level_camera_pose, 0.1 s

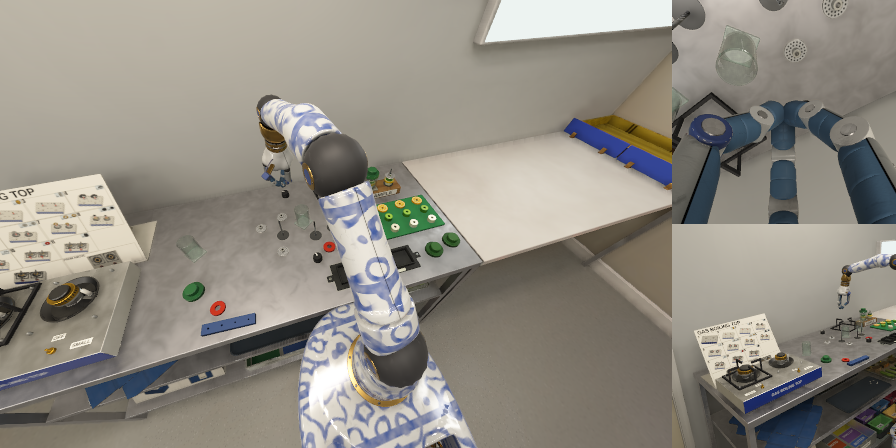R -187 495 593, -13 98 13, -74 -18 65, 0, tips 0 -8 147, 6 3 148, -6 3 148. Base. Camera 1596, 0 77 64, 100 0 0
R453624398487598513426482565000t500500500i500500500m500500500 B500500500

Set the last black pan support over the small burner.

Rt500504498i494497497m506496496 B500492500
